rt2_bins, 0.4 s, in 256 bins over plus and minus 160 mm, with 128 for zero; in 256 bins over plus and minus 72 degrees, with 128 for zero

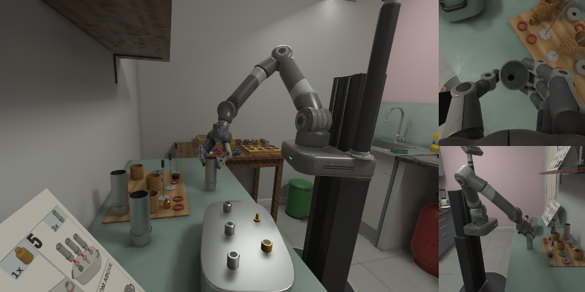R 490 31 127, 22 54 -81, 94 -35 1, 46, tips 0 -33 176, 30 27 177, 0 36 179, -30 27 177. Base. Camera 446 896 419, 2 -97 -24, -100 -3 4

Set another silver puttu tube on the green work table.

0 128 128 127 128 128 128 175 128 118 130 128 131 128 128 139 130 128 131 128 128 128 128
